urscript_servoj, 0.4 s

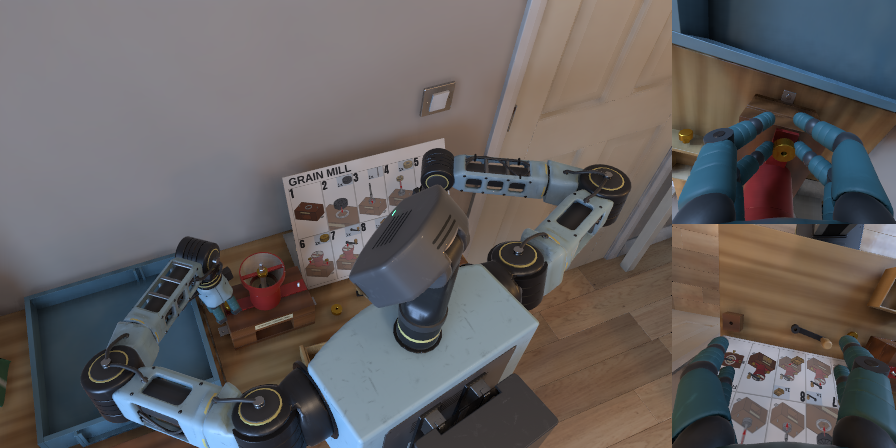R joints 77 85 -81 133 86 -88 -42, 348 -302 211, 0 0 -100, 0 100 0, 112, tips 19 -66 131, 19 66 131, -19 66 131, -19 -66 131. L joints 71 39 -87 91 -101 76 57, 496 142 107, 1 -10 -99, 100 8 0, 18, tips 18 17 131, 19 -17 131, -19 -18 131, -19 18 131. Torso joints 824. Base. Camera -230 341 1274, 52 -36 -77, -55 -83 2
servoj([1.3404, 1.4879, -1.4099, 2.3203, 1.5097, -1.5332, -0.7391]) # right
rq_move(0) # right
set_thumb([0.019, -0.066, 0.131]) # right
set_index([0.019, 0.066, 0.131]) # right
set_middle([-0.019, 0.066, 0.131]) # right
set_ring([-0.019, -0.066, 0.131]) # right
servoj([1.2446, 0.6873, -1.5205, 1.5937, -1.7706, 1.3298, 0.9930]) # left
rq_move(214) # left
set_thumb([0.018, 0.017, 0.131]) # left
set_index([0.019, -0.017, 0.131]) # left
set_middle([-0.019, -0.018, 0.131]) # left
set_ring([-0.019, 0.018, 0.131]) # left
set_torso([0.824])
set_base([0.000, 0.000, 0.0000])

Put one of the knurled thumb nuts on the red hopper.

servoj([1.3399, 1.4874, -1.4103, 2.3209, 1.5088, -1.5330, -0.7379]) # right
servoj([1.2622, 0.6686, -1.5396, 1.5192, -1.6891, 1.3134, 0.6260]) # left
rq_move(174) # left
set_thumb([0.018, 0.026, 0.131]) # left
set_index([0.019, -0.026, 0.131]) # left
set_middle([-0.019, -0.011, 0.126]) # left
set_ring([-0.019, 0.012, 0.126]) # left
set_base([0.000, 0.000, 0.0002])
